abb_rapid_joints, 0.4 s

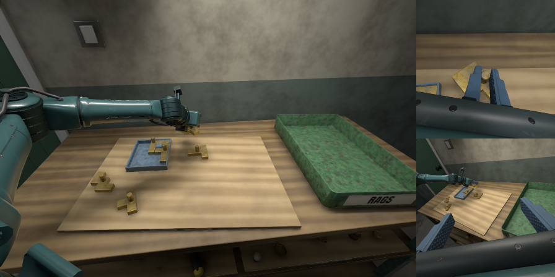R joints 80 80 -44 96 -39 70 -38, 448 -310 410, 43 85 -30, 89 -46 -5, 110. L joints 96 55 -107 94 -137 50 72, 647 339 119, 77 15 -62, 19 -98 0, 14. Torso joints 360. Base. Head 23 35. Camera 111 35 466, 76 33 -57, 39 -92 0
T_ROB_R: MoveAbsJ [79.7,80.4,-44.5,95.5,-38.6,69.7,-37.8], vmax, fine, tool0;
T_ROB_R: g_MoveTo 110.0;
T_ROB_L: MoveAbsJ [96.0,55.2,-106.9,93.9,-137.3,50.5,72.3], vmax, fine, tool0;
T_ROB_L: g_MoveTo 14.4;
Set_torso [360.5];
Set_base [0.0,0.0,0.0];
Set_head [23.3,34.5];

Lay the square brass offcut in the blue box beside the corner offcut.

T_ROB_R: MoveAbsJ [79.7,80.4,-44.4,95.5,-38.6,69.8,-37.8], vmax, fine, tool0;
T_ROB_L: MoveAbsJ [100.4,74.1,-111.5,96.4,-113.3,30.3,31.4], vmax, fine, tool0;
T_ROB_L: g_MoveTo 0.5;
Set_head [23.1,34.5];
